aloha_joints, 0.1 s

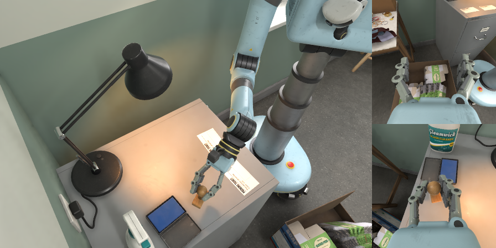R joints 10 4 94 -22 -58 -146, 580 -348 101, 68 -36 -64, -48 -88 -1, 26. L joints 2 36 70 -72 69 -102, 447 340 69, 43 -81 -40, -89 -45 -5, 104. Torso joints 455. Camera 923 -366 876, -60 -7 -79, -18 98 5
[0.038, 0.633, 1.219, -1.250, 1.210, -1.782, 1.00, 0.180, 0.067, 1.632, -0.379, -1.013, -2.546, 0.25, 0.455]

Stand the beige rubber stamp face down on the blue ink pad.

[0.038, 0.633, 1.219, -1.250, 1.210, -1.782, 1.00, 0.282, 0.097, 1.514, -0.459, -1.068, -2.391, 0.16, 0.455]
